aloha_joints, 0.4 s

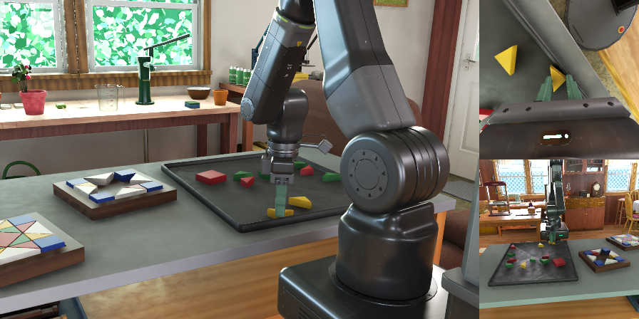R joints -6 35 118 1 28 -50, 393 -28 894, 0 0 -100, -82 57 0, 28. Torso joints 496. Base. Camera -445 547 1278, 84 -47 -26, -48 -87 2
[-0.108, 0.603, 2.051, 0.010, 0.486, -0.868, 0.25, 0.496, 0.000, 0.000, 0.000]

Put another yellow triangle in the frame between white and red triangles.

[-0.109, 0.567, 2.045, 0.009, 0.528, -0.867, 0.21, 0.496, 0.000, 0.000, 0.000]
